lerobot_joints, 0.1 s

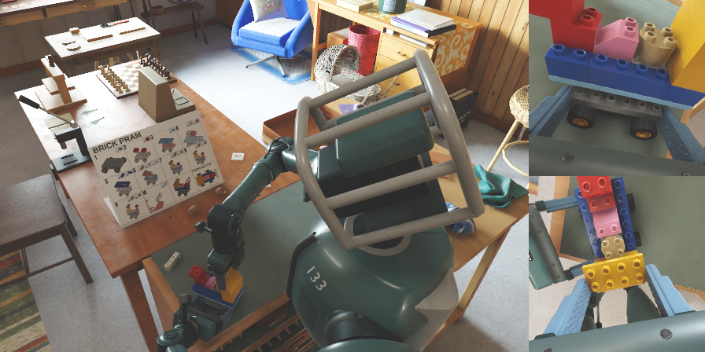R joints 47 57 -67 130 -116 93 -92, 319 -208 164, 0 0 -100, -34 -94 0, 63. L joints 43 -3 -81 46 122 -50 80, 368 -193 39, -31 -85 -44, -94 34 1, 95. Torso joints 460. Base. Camera 169 450 1055, 6 -77 -64, -100 -7 -1
{"right_j1.pos": 46.8, "right_j2.pos": 57.2, "right_j3.pos": -67.2, "right_j4.pos": 130.3, "right_j5.pos": -116.4, "right_j6.pos": 92.6, "right_j7.pos": -92.1, "right_grip.pos": 57, "left_j1.pos": 43.3, "left_j2.pos": -3.1, "left_j3.pos": -80.8, "left_j4.pos": 45.6, "left_j5.pos": 122.3, "left_j6.pos": -50.4, "left_j7.pos": 80.2, "left_grip.pos": 86, "t1.pos": 459.9, "forward.pos": 0.0, "left.pos": 0.0, "turn_left.pos": 0.0}

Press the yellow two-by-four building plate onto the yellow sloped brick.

{"right_j1.pos": 46.2, "right_j2.pos": 57.2, "right_j3.pos": -67.7, "right_j4.pos": 129.8, "right_j5.pos": -117.2, "right_j6.pos": 91.8, "right_j7.pos": -92.3, "right_grip.pos": 49, "left_j1.pos": 43.2, "left_j2.pos": -3.3, "left_j3.pos": -81.0, "left_j4.pos": 45.1, "left_j5.pos": 122.1, "left_j6.pos": -50.3, "left_j7.pos": 80.2, "left_grip.pos": 75, "t1.pos": 459.5, "forward.pos": 0.0, "left.pos": 0.0, "turn_left.pos": 0.0}
